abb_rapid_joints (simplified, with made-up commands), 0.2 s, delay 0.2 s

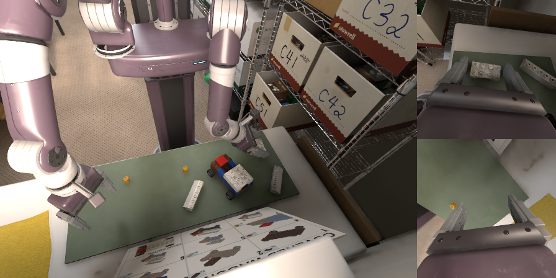R joints 17 37 39 67 10 35 102, 507 -302 102, 7 8 -99, 80 -60 0, 92. L joints -22 37 74 53 115 -57 162, 397 236 33, 10 78 -62, 99 -13 0, 80. Torso joints 843. Base. Camera 772 -114 645, -58 22 -79, 30 95 5
T_ROB_R: MoveAbsJ [16.9,36.8,38.7,67.2,9.9,35.3,102.2], v10, fine, tool0;
T_ROB_R: g_MoveTo 92.4;
T_ROB_L: MoveAbsJ [-22.1,37.0,74.3,53.1,115.1,-57.2,162.0], v10, fine, tool0;
T_ROB_L: g_MoveTo 80.4;
Set_torso [843.4];
Set_base [0.0,0.0,0.0];

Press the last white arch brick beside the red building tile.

T_ROB_R: MoveAbsJ [16.8,36.9,38.7,67.1,9.8,35.4,102.3], v10, fine, tool0;
T_ROB_L: MoveAbsJ [-22.1,37.1,74.4,53.0,114.8,-57.3,162.3], v10, fine, tool0;
T_ROB_L: g_MoveTo 52.6;
Set_base [0.0,-0.1,0.0];
